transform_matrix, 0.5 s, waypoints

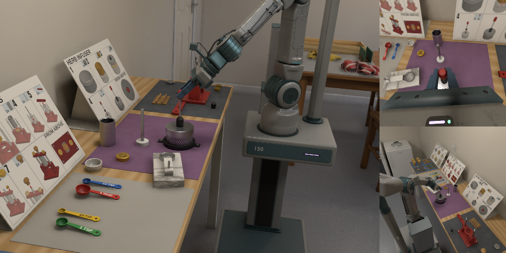R 314 -355 188, 12 -68 -72, -98 -18 0, 20. Base. Camera 1668 -103 651, -91 -14 -39, -17 98 4
matrix: 0.132 -0.983 0.125 0.314 -0.712 -0.182 -0.679 -0.355 0.690 0.001 -0.724 0.188; gripper: 0.020
base: 0.000 0.000 0.000

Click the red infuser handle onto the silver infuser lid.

matrix: 0.130 -0.984 0.124 0.314 -0.711 -0.180 -0.680 -0.355 0.691 0.000 -0.723 0.181; gripper: 0.001
